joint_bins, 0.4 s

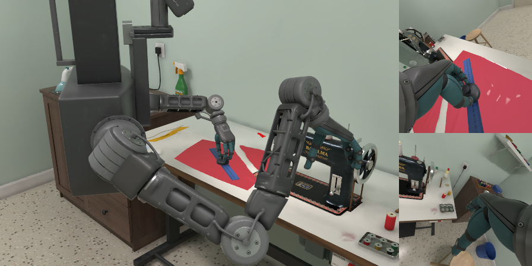R joints 52 25 -19 112 31 -115 28, 559 -219 327, 0 0 -100, 100 0 0, 96, tips 15 -12 123, 21 106 124, 4 106 125, -12 107 122. L joints 2 67 -7 86 103 -75 -78, 443 476 35, -1 0 -100, -34 94 0, 34, tips 15 -22 124, 24 -72 126, 6 -71 125, -10 -40 65. Torso joints 291. Base. Camera 74 -1114 801, 15 91 -38, 99 -17 0

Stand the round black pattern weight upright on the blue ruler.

128 128 128 128 128 128 128 255 128 128 128 128 128 128 128 128 128 128 128 128 123 137 137 137 134 124 136 110 128 133 129 128 123 128 128 123 128 128 128 128 128 128 128 128
